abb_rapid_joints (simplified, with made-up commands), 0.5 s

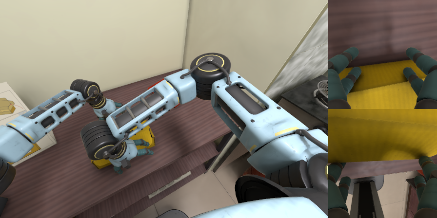R joints 93 12 -104 110 -97 91 6, 360 -21 84, 13 -24 -96, 5 -97 25, 111, tips 18 -63 131, 19 64 131, -19 63 131, -19 -63 131. L joints 78 10 -86 57 -97 69 -45, 598 2 60, 13 -24 -96, -3 -97 24, 71, tips 19 44 131, 19 -44 131, -19 -44 131, -19 44 131. Torso joints 675. Base. Camera 126 -33 574, 61 -28 -74, -42 -91 0
T_ROB_R: MoveAbsJ [93.1,11.6,-104.3,110.4,-97.5,91.0,5.7], v10, fine, tool0;
T_ROB_R: g_MoveTo 110.8;
T_ROB_R: Set_thumb [18.1,-63.4,130.7];
T_ROB_R: Set_index [18.6,63.5,131.2];
T_ROB_R: Set_middle [-18.6,63.2,131.5];
T_ROB_R: Set_ring [-18.6,-63.3,131.2];
T_ROB_L: MoveAbsJ [77.7,10.1,-86.1,56.9,-97.1,69.3,-44.8], v10, fine, tool0;
T_ROB_L: g_MoveTo 71.3;
T_ROB_L: Set_thumb [18.8,43.7,131.0];
T_ROB_L: Set_index [18.6,-43.8,130.8];
T_ROB_L: Set_middle [-18.6,-44.2,130.9];
T_ROB_L: Set_ring [-18.6,44.2,131.1];
Set_torso [675.1];
Set_base [0.0,0.0,0.0];

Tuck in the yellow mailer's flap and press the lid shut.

T_ROB_R: MoveAbsJ [94.2,11.7,-104.6,105.7,-97.9,90.4,-10.2], v60, fine, tool0;
T_ROB_R: g_MoveTo 109.0;
T_ROB_R: Set_thumb [19.5,-62.6,131.0];
T_ROB_R: Set_index [18.6,62.7,131.2];
T_ROB_R: Set_middle [-18.6,62.4,131.5];
T_ROB_R: Set_ring [-18.6,-62.8,131.2];
T_ROB_L: MoveAbsJ [77.6,10.5,-86.2,57.6,-97.3,68.9,-44.0], v10, fine, tool0;
T_ROB_L: g_MoveTo 71.6;
T_ROB_L: Set_thumb [18.8,43.8,131.0];
T_ROB_L: Set_index [18.6,-44.1,130.8];
T_ROB_L: Set_middle [-18.6,-43.2,131.9];
T_ROB_L: Set_ring [-18.6,43.2,131.1];
Set_base [0.1,0.1,0.0];
